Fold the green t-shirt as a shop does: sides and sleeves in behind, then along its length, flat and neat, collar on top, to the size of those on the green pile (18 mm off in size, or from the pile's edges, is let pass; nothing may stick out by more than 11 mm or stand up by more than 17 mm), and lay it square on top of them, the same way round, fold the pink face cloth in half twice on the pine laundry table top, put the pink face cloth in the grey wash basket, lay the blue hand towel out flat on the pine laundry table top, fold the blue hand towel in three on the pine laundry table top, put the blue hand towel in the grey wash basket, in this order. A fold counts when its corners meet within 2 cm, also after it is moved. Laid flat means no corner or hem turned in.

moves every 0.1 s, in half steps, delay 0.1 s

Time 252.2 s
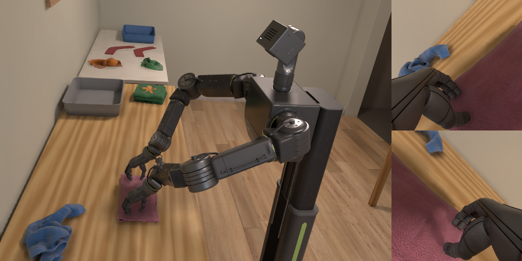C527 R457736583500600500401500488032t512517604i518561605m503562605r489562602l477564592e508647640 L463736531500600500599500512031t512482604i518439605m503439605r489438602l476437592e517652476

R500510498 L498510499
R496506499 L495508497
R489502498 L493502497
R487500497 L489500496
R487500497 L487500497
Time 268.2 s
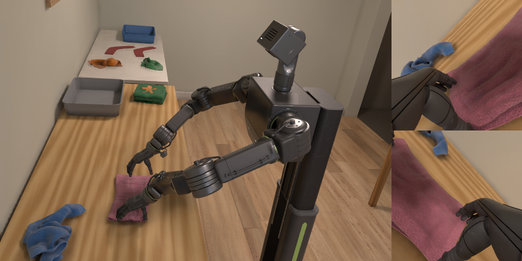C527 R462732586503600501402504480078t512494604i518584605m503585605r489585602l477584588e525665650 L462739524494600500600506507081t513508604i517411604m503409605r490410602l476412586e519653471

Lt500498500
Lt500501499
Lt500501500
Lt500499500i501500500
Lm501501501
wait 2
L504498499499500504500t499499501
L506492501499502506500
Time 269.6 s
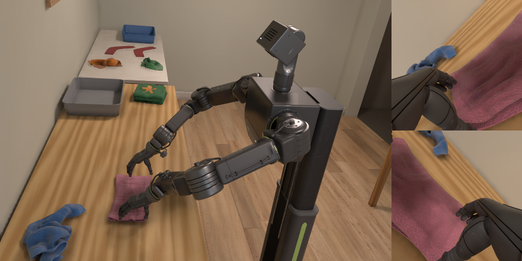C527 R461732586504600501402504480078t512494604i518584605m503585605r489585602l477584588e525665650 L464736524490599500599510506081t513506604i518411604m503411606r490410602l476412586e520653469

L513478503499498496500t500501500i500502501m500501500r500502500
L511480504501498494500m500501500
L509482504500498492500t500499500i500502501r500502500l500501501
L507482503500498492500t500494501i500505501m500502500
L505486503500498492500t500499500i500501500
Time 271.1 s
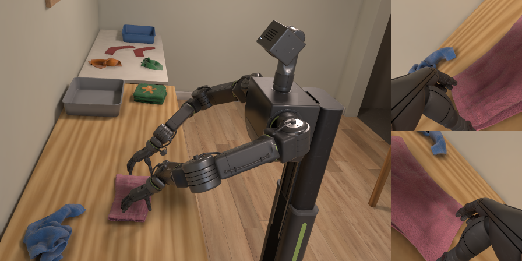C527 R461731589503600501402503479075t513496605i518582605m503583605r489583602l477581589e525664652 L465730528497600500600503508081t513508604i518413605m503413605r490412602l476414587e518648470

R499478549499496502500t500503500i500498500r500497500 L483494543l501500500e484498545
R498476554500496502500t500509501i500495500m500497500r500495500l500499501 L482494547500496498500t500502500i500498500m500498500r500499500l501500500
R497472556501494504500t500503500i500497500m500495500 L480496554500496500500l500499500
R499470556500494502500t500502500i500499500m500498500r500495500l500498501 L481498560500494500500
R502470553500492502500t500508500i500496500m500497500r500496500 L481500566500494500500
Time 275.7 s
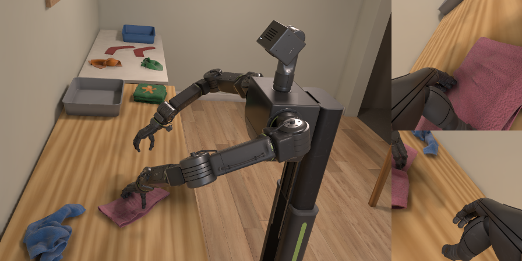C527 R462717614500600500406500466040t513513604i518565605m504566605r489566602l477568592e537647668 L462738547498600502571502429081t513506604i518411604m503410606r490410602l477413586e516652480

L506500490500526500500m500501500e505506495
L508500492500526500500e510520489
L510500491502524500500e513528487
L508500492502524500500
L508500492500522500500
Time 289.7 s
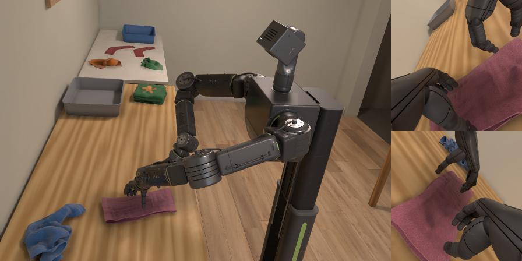C527 R487726563502600501408502462030t512518604i518560605m503561605r489561602l477563592e506644637 L466727535500600500558500418070t513502605i518420606m504419605r490419602l476419589e518642467

R475486508500488502500 L510486481500460500500i500504500m500505500l501504502
R469486501500490500500t500498500i500502500r500502500l500502500 L510484483500462500500t500498500i500504500m500505500r500505500l500504502
R465488498500490500500e501492504 L512486483500462500500t500498500i500504500m500505500r500505500l500504501
R460488497500488500500i500501500m500501500r500501500l500501500e500496502 L512486483500462500500i500504500m500505500r500505500l500504500
R458490498500488500500t500499500i500501500r500501500l500501500 L515488484500462500500t500498500i500504500l500502500
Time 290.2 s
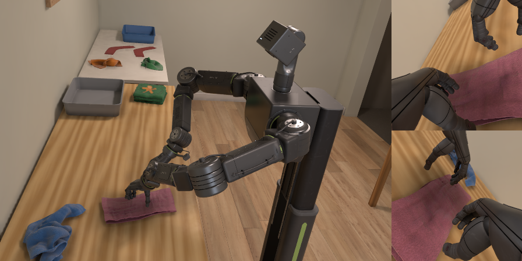C527 R480723564501600500411501454035t513516604i518563605m503563605r489563602l477565592e507640640 L468723531501600500580499440060t513498605i518426606m504426605r490426602l477425592e522645460

R458490496500490500500t500499500i500501500m500502500r500501500l500501500 L515490484500464502500t500493500i500504500m500503500r500503500l500502500
R460490495500490500500 L513490487500464502500t500498500i500502500m500501500
R462492495500490502500 L512494489500466500500t500502500m500502500l500502500
R466494496500492502500 L509494494500466500500t500499500i500501500m500502500r500502500
R470496497498494500500 L508498498500468500500t500498499i500502500m500503500l500502500
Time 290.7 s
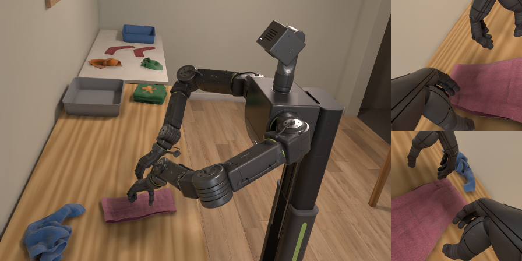C527 R471721564501600500416501446037t512515604i518564605m503565605r489564602l477566592e506637639 L470721527500600500594500465052t513495605i518430606m504430605r490430602l477429592e526649457

R474496494498494500500 L504498501500470500500t500493499e495510514
R477498491498494499500 L503498505502472500500t500498500i500504500m500503500r500502500l500502500
R481500488498496499500 L501498506502474501500t500499500i500501500m500501500l500501500
R484500485496496499500 L502500508504476501500t500498500i500501500l500501500
R486500485494496499500 L500500508504478501500t500491499i500503499m500502499
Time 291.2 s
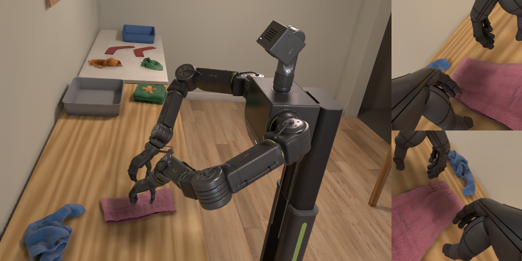C527 R464721562502600499418501442037t512515604i518564605m503565605r489564602l477566592e504635635 L471721528500600501599500488045t513491605i518434606m504434605r490433602l477431592e525652459

R490500482493496497500 L500500510506480501500t500499500i500501500m500501500r499501500l500501500
R490500484493498497500 L500500510507480503500t500498500i500501500
R491500481 L501500512507480503500m500501500r500502500l500501500
R492500483496498499500 L503502512505482503500t500499500l500501500
R494500485496498499500 L502500510504486501500t500499500
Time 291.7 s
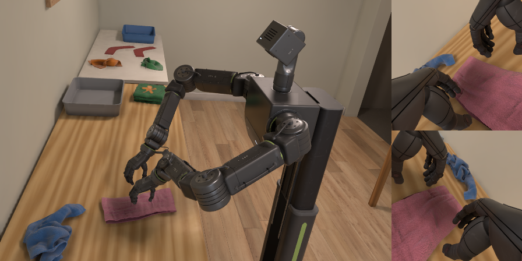C527 R461722558503600495420500440037t512515604i518564605m503565605r489564602l477566592e502636632 L470721530498600506600501505040t513487604i517435605m504435605r489434602l477432592e525656462

L501500506
L500500502502496500500
hold
hold
hold
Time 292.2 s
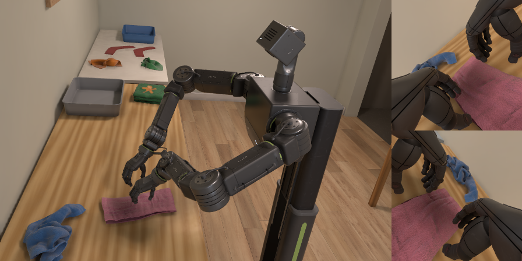C527 R460722556504600493420499440037t512515604i518564605m503565605r489564602l477566592e502636631 L470722532498600508599501512039t513486604i517435605m504436605r490435602l477433592e525657463

hold
R511500504500510500500t500499500i500501500r500501500l500501500 L502498500499510502500m500499500r500499500
R520498506498520500500t500498500m500501500r500502500l500502500 L501498498499520502500t500501500i500499500l500499500e500486490
R526498506498526500500i500501500 L501498496499526502500
R524496507499526502500 L499496496500526502500
R515498505500518502500 L500498498500518502500
R508498500500510502500
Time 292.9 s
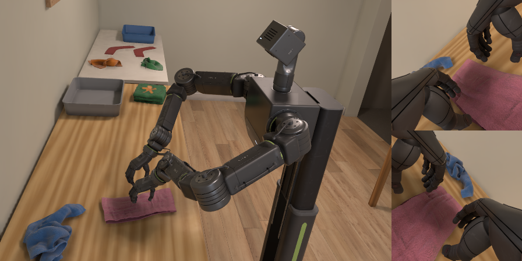C527 R464722557503600492413498451040t512513604i518565605m503566605r489566602l477568592e504640634 L470721531497600508600503498040t513487604i517434605m504435605r490434602l477432592e525655461

hold
hold
hold
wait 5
R502504501 L502504501
R502516501e497514497 L502516501e499516502
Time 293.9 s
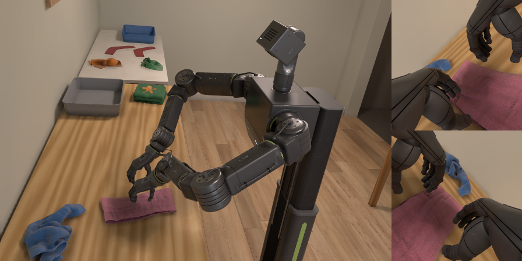C527 R464721557501600492411498455040t512513604i518565605m503566605r489566602l477568592e504641635 L470721531497600508600503494040t513487604i517434605m504435605r490434602l477432592e526655460

R502534500e497532497 L502534501e499534502
R502550500e499550496 L502550500e499548502
R502558500e499556496 L502558500e501554504
R502552500e499552496 L502552500e500550502
R504546499e500548498 L504546499e500548502
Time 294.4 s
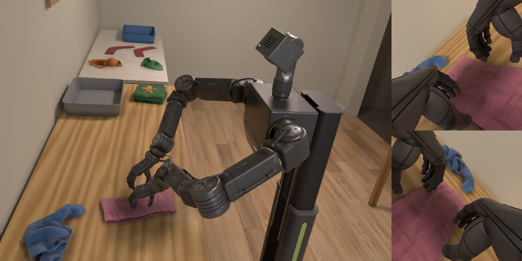C527 R464730558501600492411498455040t512513604i518565605m503566605r489566602l477568592e504649634 L470730531497600508600503494040t513487604i517434605m504435605r490434602l477432592e525662461

R504534499e498540500 L502534500e498540499
R502520500 Le498528499
L502506500
hold
hold
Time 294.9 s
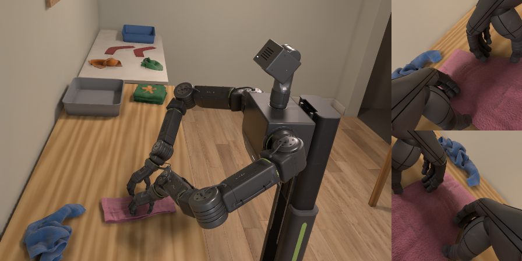C527 R464737557502600492411498455040t512513604i518565605m503566605r489566602l477568592e504656635 L470737531497600508600503494040t513487604i517434605m504435605r490434602l477432592e525670460

hold
R502502500 L502502500
hold
R502504500 L502504501
L502504501
R504504499 L502506501
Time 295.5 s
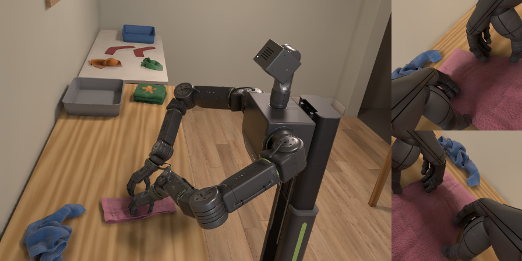C527 R464737557501600492411498455040t512513604i518565605m503566605r489566602l477568592e504657634 L470737531497600508600503494040t513487604i517434605m504435605r490434602l477432592e525670461

L502506500
R502504500 L502506500
R502504500
L502504500m499499500
Lm499499501
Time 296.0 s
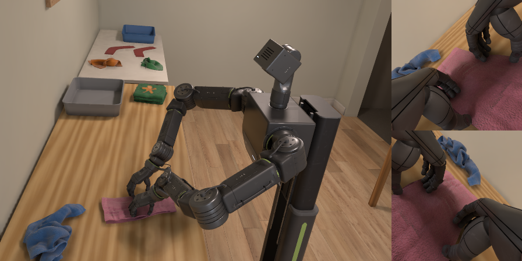C527 R464738557501600492411497455040t512513604i518565605m503566605r489566602l477568592e504657634 L470738531497600508600503494040t513487604i518434605m504435605r490434602l477432592e526671461

Rm501500500
Rt501500501
hold
Ri500501501m500500501
R500502500500498500500 L502504500500498500500
R500502500500494500500 L502504501500494500500i500501500
R498502499500492500500t500499500 L504504501500492498500
R496502499500490500500 L506504501500490498500
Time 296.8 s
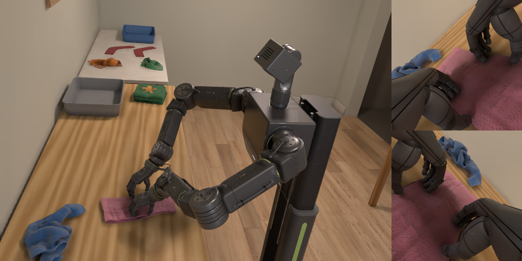C527 R464738557502600492412498453040t513513605i518566606m504565606r489566602l477568592e504657634 L470738531497600508600503496040t512487604i517434605m503435605r490434602l477432592e526671461

R496502499500490500500 L506504501500490500500m500499500
R494502499500488500500i500500499 L508504500500488500500i501500500m500499500r499500500
R493502497500488500500t499501499m500501500 L508504500500486500500
R493502497500486500500 L509504502500486498500
R496502499500488500500 L509504502500488498500r500500499
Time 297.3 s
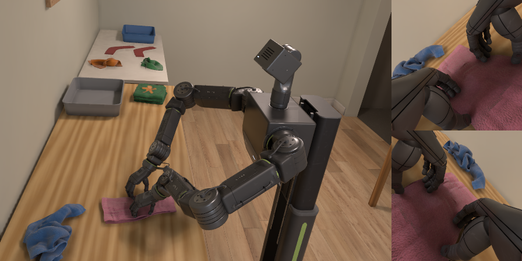C527 R463738557503600492416498446041t514512605i518565605m504565605r489566602l477568592e504655633 L471738532497600508600503505040t512486604i518434605m503433605r489434602l477432592e526673462

R496502499499488502500t498502500i500501500 L508504500500488498500m500501500
R496502499500490502500 L506504501500490500500i500501500
R496502499500492500500 L506504501500492500500i499501500
Rm499502500 Lt501502501
Lr501501501
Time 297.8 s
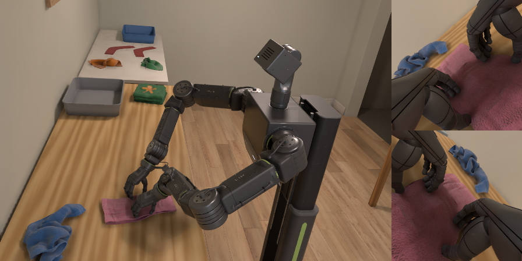C527 R462738557503600492420498439040t513513604i518566605m504565605r489566602l477568592e503653632 L472738532496600507599503513040t512486604i518435605m503433605r489433601l477432592e525674464

Rm499503500 Lm500502501
hold
Ri500501501 Lt501503500
Rm500501501 Lm500502500
R500496500t499502500m501501501 L502498500
R502490500 L502492500r499500500
R502486500500496500500 L502488501502496500500i500499500
R504484499498494500500t499501500i500499500 L500488502502494501500m500501499
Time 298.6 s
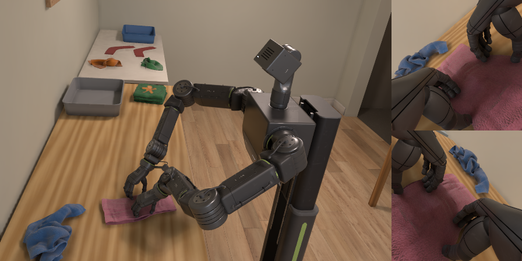C527 R462738557504600492421498439041t512513604i518566606m503567606r489566602l477568592e503653632 L472738532497600507599502513040t513488605i517435605m503435606r490434602l477432592e525674464

R506490499496490501500t500499500m500499500e504502509 L499492504505490503500
R507496496494488501500t501499500e504508507 L495498505505488505500t499499500m500499500
R507506496496490501500e502516501 L497506505505490503500
R503512497e499510494 L499512502
R503512497e498510492
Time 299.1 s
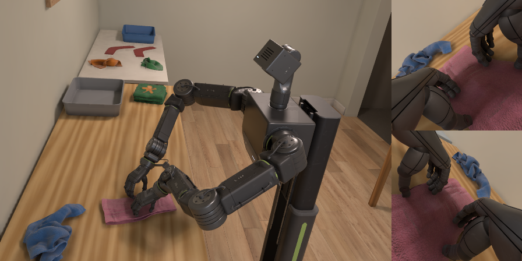C527 R463737556504599490425496434040t512513604i518566606m504566606r489566602l477568592e503653634 L471737533494599510598504520041t513488605i517434605m503435605r489434602l477432592e525675465

R502506500e499506496 L502506500
hold
Lt500499500
Rm500500499 Lt501499499
Lm500499500
hold
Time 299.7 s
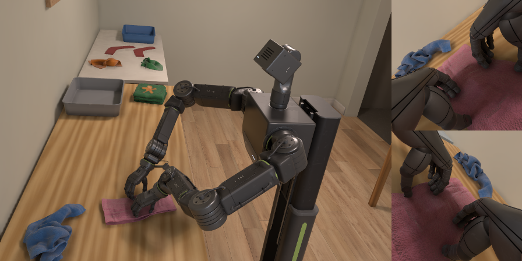C527 R463738556504599489426496433040t513513604i518566606m504566605r489566602l477568592e503654634 L471738533494599510598504521041t512488604i517434605m503435605r489434602l477432592e525676465

hold
Lt500499500
Rt500499500
hold
Lt500499501
Li500501500
hold
R502502500
R502504500 L502504500
R502506500 L502506500i501500500
Rm500500501
Ri500500499 L500506500r501500500
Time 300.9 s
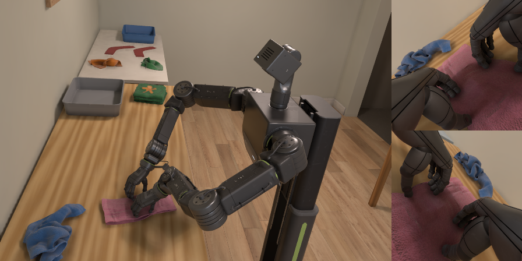C527 R463738556504599489426496433040t513513604i518565606m504566605r489566602l477568592e503654633 L471738533494599510598504521040t512487605i518434605m503434605r489434602l477432592e525676465

R500506500 L500508500
Lt501499500
Rt500499501
R502506500
Li499500500
Lr500500499
Rt500499500
hold
Ri500500501
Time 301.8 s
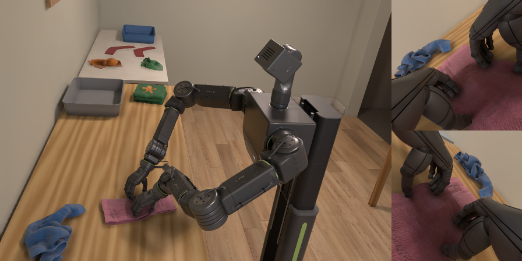C527 R463738556504599490426496433040t512513605i518565605m504566605r489566602l477568592e503654633 L471738533494599511598504521040t512487605i517434605m503434605r490434601l477432592e525676465

Rt501503500i500499501m500499500r500495500l500495500 Lt501496499i500502500m500501500r500505501l500504500
Rt501511498i500495499m500497499r500494500l500494500 Lt501488498i500506499m500503500r500506501l500506500
Rt502518497i500492499m500495499 Lt502480496i500510498m500505499
R500508500t501517496i500492498m500495499r500497500l500497500 Lt501480496i500510498m500505499r500504500l500503500
Rt501516496i500491499m500494500r500497500l500497500 Lt501484496i500509499m500506500r500505500l500504500
Rt500507498i500494499r500496500l500496500 L502506500t500495499i500505500r500505500l500504500
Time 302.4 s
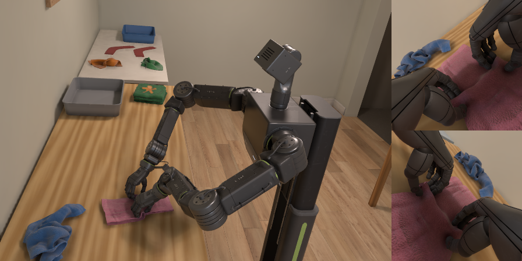C527 R463739556504599489426496433021t514527602i518559604m504562604r489560602l477562592e503654633 L471739533494599510598504521015t514469601i517443604m503439604r490439602l477438592e525676465

Rt500501501i500497500r500496500l500496500 L504506499t499502501i500502500r500506500l500505500
Rt500497501r500496500l500496500 L504508499t499505502i500501500r500505500l500504500
R502506501t500496501i500499500r500497500 Lt499505502l500504500
R502508501t499495501l500498500 Lt499506502i500499501m500501501r500504500
Rt499496502i500500501 Lm500500501r500502500l500501500
Rt499494502i500501501m500500501r500502500l500503500 Lt499508502i500497501m500499501r500499500l500497500
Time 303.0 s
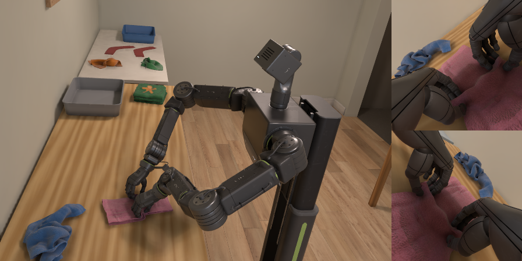C527 R462739556503599489426495433017t513528602i518557605m504559604r489554602l477556592e503655633 L471739533493599510598505521014t514470602i518445605m503443604r490445603l476446592e525676465

Rt499491502i500503501m500502501r500506500l500506500 Lt499510502i500495501m500497501r500495499l500493500
Rt499490502i500504500r500506500l500507500 Lt499510502i500494501m500497501r500495499l500492500
Rt499490502 Lt499511502m500497501r500494500
Rt499490501i500504500m500502501r500502500 Lt499511501i500495500m500497501r499495500
Rt499489501 Lt499511501m500497501
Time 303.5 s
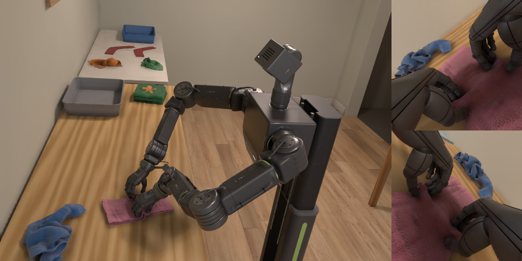C527 R463739556503599489426495433023t513524604i518559605m504560605r489560602l476563592e503655633 L471739533493599510598504521023t513476604i517441605m503441605r490440602l476437592e525676465

Rt499489501 Lt499511501i500496500m500497501
Rt500499500i500500501m500501500r500496500l500495500 Lt499504501i500499500m500498501r500501500l500502500
R502508501t500509499i500496500m500499500r500495500l500494500 Lt500494499i500504499m500501500r500507500l500506500
Rt501517496i500491498m500496499 Lt501484496i500509498m500503499
R500506502t502522493i500488497m500494499 L502508500t502476492i500513497m500506499
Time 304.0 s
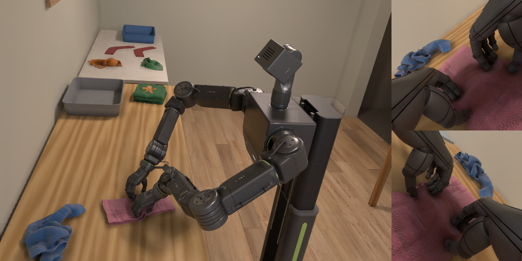C527 R463739556503599489426495433024t513523603i518559605m503560604r489557602l476558592e503655633 L471739533494599510598504521025t513479604i517441605m503441604r489441602l476441592e525676465

Rt502520493i499488497m500493499r500498500l501498500 Lt502479492i500511497m500505499
R500506502t501512496i499491498r500497500 Lt501487495i500508498m500505500r500503500l501502500
Rt501512495i499490497m500494499r500497500l500497500 L504506499t501489496i500509498r500503500l501503500
R502508501t501510496r500497500l500497500 L504508499m500504500r500504500
Rt500507498i500493498m500496500r500497500 Lt500491497i499508498r500504500l500503500
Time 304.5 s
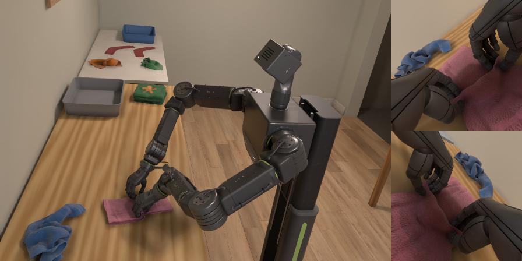C527 R463739556503599489426495433008t514534601i517555605m503556604r489554602l477555592e503655633 L471739533493599510598504521005t515464600i518447604m503445604r489445602l477445592e526677465

Rt500503500i500495499m500497500 Lt499496499i499505499m500503500r500504500
R502508501500500498500t500508497i500492498m500496499l500499500 Ll500502500
Rr500498500 L504510499t500497499r500504500l500502500
Rt501515494i500489497m500494499l500499500 Lt500490496i500509497m500505499
Rt501516493i500488497m500493499 Lt501486494i500511497m500506499
Ri500488496 Lt501485494r501505498
Rt501517492i499487496m500493498r501497499l500499500 Lt501485493i500511496
Rm500493498l500498500 L504508499t501484493i499512496m500506499l500501500
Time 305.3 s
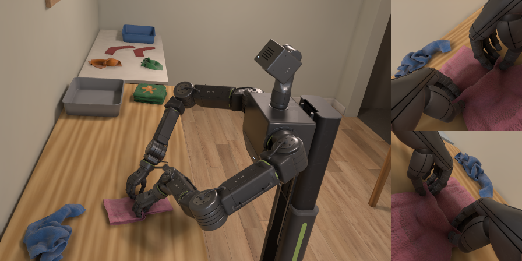C527 R463739556503599489426495433007t514534602i518553605m503554605r489552603l477552592e503655633 L471739533493599510598505521004t514464601i518448605m503447604r489449602l477449592e526677466

Li499513496r500502499
Rm501493498 L504510499
Rr500497500 Lt501483492m501507498l500502500
Ri500487496 L504510499i500514495
Rt502518492m500493498
R502508501 Lm500507498
Ri500487495m500493498
Ri500486495m500492498r500497499l500499500
L504508499
R502508501t501519491i499486495
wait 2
R500496502501506498500 L504498499500504498500
R499484502503510495500 L506486499501508496500
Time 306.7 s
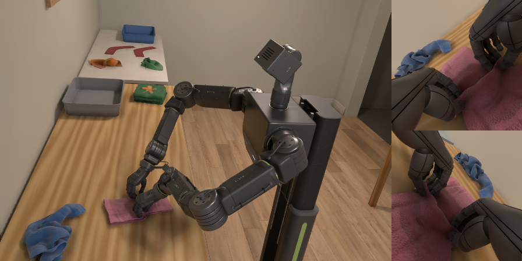C527 R463739556504599489426495433006t514535602i518553605m503553605r489550603l477549592e503655633 L471739533493599510598504521004t515464602i518448605m503448604r489450601l477452592e526677465

R499472502503512495500l500499500 L506474499501510496500m501507498
R499464502503510495500 L506464499501510496500m501507498l500501500
R500460502m501492497 L506458499i499514495
R502456500501504498500 L504456499501504498500t501482491m500507497
R502452500r500498500 L501454498501502498500
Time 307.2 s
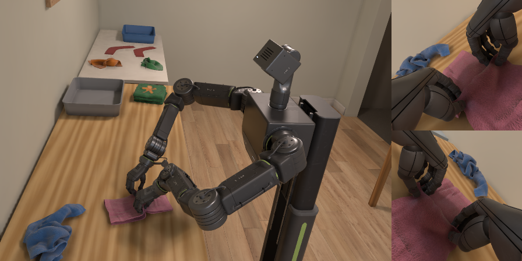C527 R462733556506599490421499438005t514535602i518553605m503552605r489549603l477548592e503650634 L472733533497599511599502514003t515464602i518448605m504449605r489451601l477452592e525673463

R502450500501502498500 L501452498t501481491e492470494
R502446500i499486495 L502446500500500498500i499515495e490466494
R500444502 L502442500500500498500e486454495
R502440501 L504438499m500508497l500501500e485446495
R502436501 L504436499t501480490i500515494e484432494
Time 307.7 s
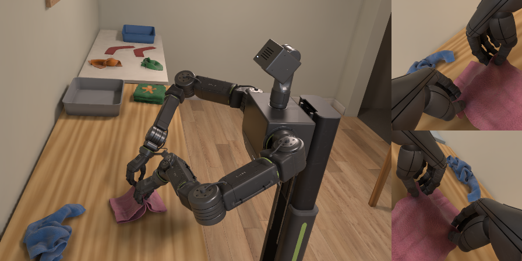C527 R462722556507599491421500439005t514535602i518553605m504552605r489548603l477548592e503642635 L472722533498599512599500514003t515465602i517449606m503449605r489451601l477452592e524666461

R504430499t502519491 L504432499e485422495
R506428499i499485495 L503428497500502498500e487414497
R512434497500504498500r501498499 L507434496500504498500i499515494e491416498
R518446500501506498500 L512446497501506498500e498428492
R535460500501512498500t502520491m500492497l500499500 L524460496501512498500e507450486
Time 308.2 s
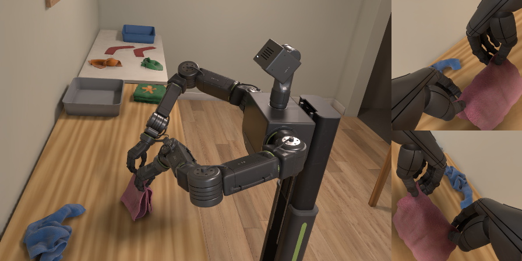C527 R463707556507599490420500440005t514535603i518552605m504552605r489548603l477548592e505632637 L472707533499599512599499513003t515465603i517449606m503450605r489451601l477453592e521649459

R551472500501518498500t502520490 L538472495501518498500e515470476
R564482499501520496500r500498500 L548482493501520496500
R567488498501520496500t502520490i499484494m500491497 L550488494503520493500
R564494499503518493500r500497499 L546494495501518494500
R555498499503514493500 L542496496501516496500
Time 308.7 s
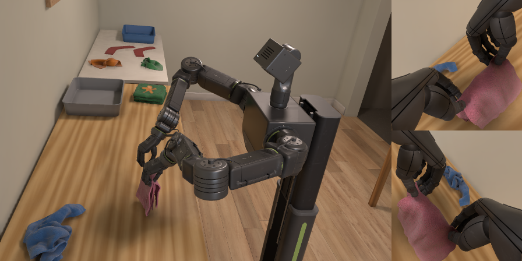C527 R473700556509599490413503450004t514535603i517552606m504552606r489548603l476547592e508629640 L480701531503599513600497500003t515465603i516449605m503450605r489451601l477453592e524642454

R549500501501512496500t502521490l500499500e501494496 L540498497501512496500l500501500
R547500499501510496500e500498498 L538500497501510496500
R545500500501510496500e499498496 L534500498501510496500
R541500499501508496500 L533500498501508496500
R539502499501508496500 L530502497501508496500
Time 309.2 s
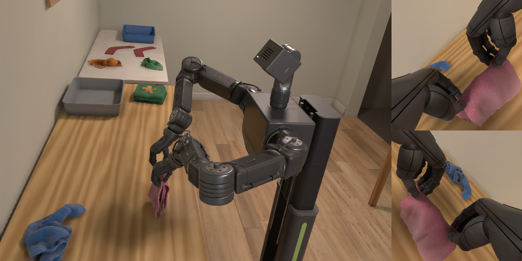C527 R485700556511599490409506459004t513535603i516552605m503551606r489547603l476546592e508628641 L489700531508599513599494490003t515465603i516449605m503450605r489451601l477454592e527642450

R535502500501506496500 L528502497501506496500
R525500500 L520502499
L512500499500502498500
hold
L502498500
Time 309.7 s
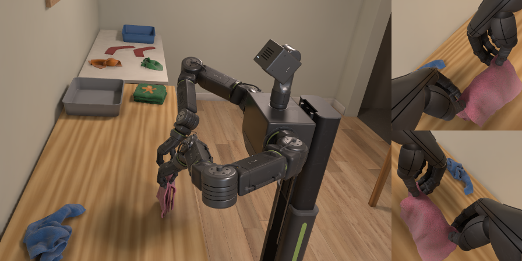C527 R491701556513599490408509463004t513535603i516552605m503551606r489547603l476546592e508628640 L494701531511599513599491486003t515465603i516449605m503450605r490451601l477454592e529642448

hold
R502500500
hold
hold
hold
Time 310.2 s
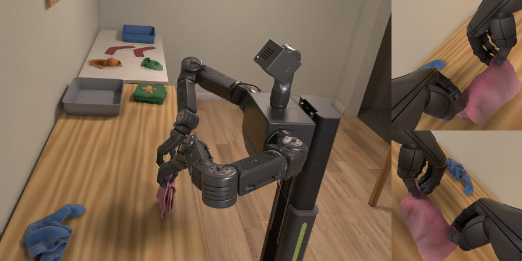C527 R491701556513599490408509463004t513535603i516552605m503551606r489547603l476546592e508628640 L494701530511599513599491486003t515465603i516449605m503450605r490451601l477454592e529642448

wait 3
R502498501500502500500
R500500500 L500500500
R494504499 L494504499
R487510497 L485508497e496498507
R479514497 L479512497
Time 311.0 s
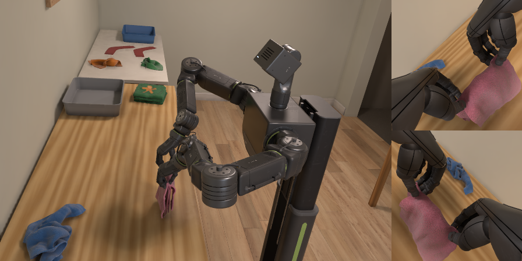C527 R490701555514599490407509463004t513535603i516552605m503551606r489547603l476546592e507629640 L493701530511599513599491486003t515465603i516449605m503450605r490451601l477454592e529642448

R474516496 L474514496
R470516497 L470516497
R468518495 L468518495499500502500
R462518497 L464520494
R458520496 L460520495
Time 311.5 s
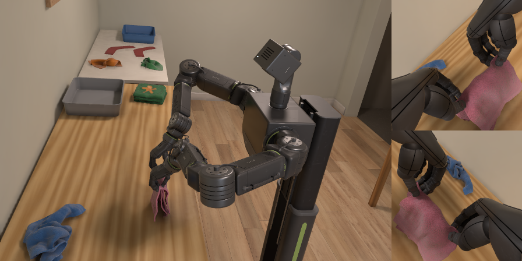C527 R483705554514599490407509463004t513535603i516552605m503551606r489547603l476546592e506631638 L486705530511599513599491486003t515465603i516449605m503450605r490451601l477454592e528643450

R456522496 L455522494
R455522494 L453522495
R458524496 L457526494
R460526495e489512478 L460526495e489510515
R464528496 L464526496502500500500e489508515
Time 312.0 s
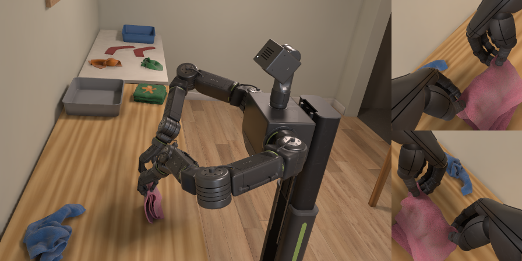C527 R473711553514599490407509463004t513535603i516552605m503551606r489547603l476546592e504634635 L476711528511599512599491486003t515465603i516449605m503450605r490451601l477454592e526646452

R468528495 L468526495
R473526498 L472526494
R475522498500500500500 L476524495500500500500
R479520499 L479522497
R483520498500502498500 L483518498500500500500
